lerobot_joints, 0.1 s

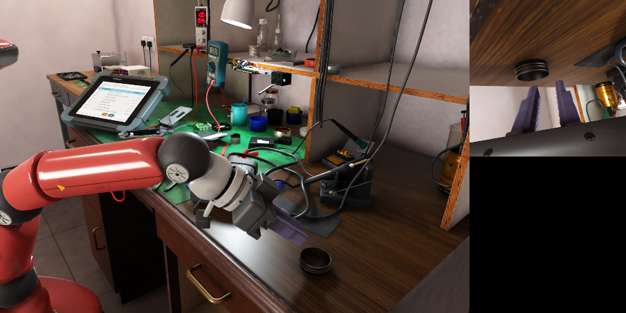R joints 36 28 39 54 -3 52 -18, 742 -109 814, 78 13 -61, -17 99 0, 22. Torso joints 84. Camera 696 -584 1147, -11 91 -39, 99 12 0
{"j1.pos": 35.9, "j2.pos": 28.3, "j3.pos": 38.7, "j4.pos": 53.9, "j5.pos": -3.2, "j6.pos": 52.1, "j7.pos": -18.0, "grip.pos": 20, "t1.pos": 84.4}

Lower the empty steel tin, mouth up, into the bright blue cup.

{"j1.pos": 33.6, "j2.pos": 30.7, "j3.pos": 37.6, "j4.pos": 53.6, "j5.pos": -4.6, "j6.pos": 49.9, "j7.pos": -17.3, "grip.pos": 20, "t1.pos": 84.4}
